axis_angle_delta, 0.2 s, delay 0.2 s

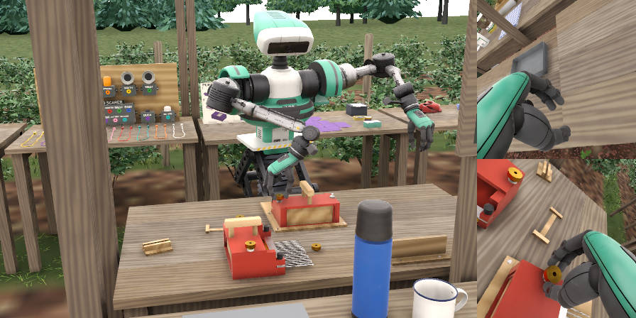R 513 -241 941, 0 0 -100, -29 -96 0, 22, tips 15 27 124, 24 65 126, 5 64 125, -10 43 56, -22 42 51. L 432 378 1008, 0 1 -100, -100 -8 0, 32, tips 15 -23 124, 24 -70 126, 6 -70 125, -10 -40 66, -21 -39 59. Base. Camera 1879 -911 1505, -90 35 -28, 37 93 -3

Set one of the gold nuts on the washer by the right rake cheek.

right position: -0.1 0.0 -0.1; rotation: 0.00 0.00 1.00 51.4; gripper: 2.9; thumb: 0.0 -0.3 0.0; index: 0.0 0.4 0.0; middle: 0.0 0.4 0.0; ring: 0.0 0.0 0.0; little: 0.1 -0.1 0.1
left position: 0.0 0.0 0.0; gripper: 3.2; thumb: 0.0 0.1 0.0; index: 0.0 -0.1 -0.1; middle: 0.0 -0.1 0.0; ring: 0.0 0.0 0.0; little: 0.0 0.0 0.0
base: 0.0 0.0 0.0
